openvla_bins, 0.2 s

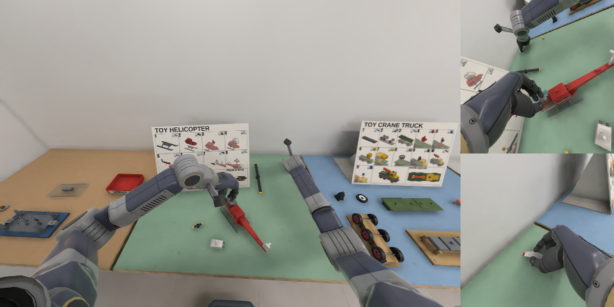R 319 50 850, -21 19 96, 95 -18 24, 4, tips 15 33 124, 16 59 125, 7 45 64, -10 42 58, -22 41 52. L -8 169 574, 0 77 64, -81 38 -45, 6, tips 15 -36 124, 24 -57 126, 6 -58 125, -10 -40 66, -21 -39 60. Base. Camera 601, 0 -77 -64

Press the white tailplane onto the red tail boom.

128 127 127 128 128 128 0 128 128 128 128 128 128 128 128 128 128 128 128 128 128 128 128 128 128 128 128 128 18 128 128 128 128 128 128 128 128 128 128 128 128 128 128 128 128 128 128
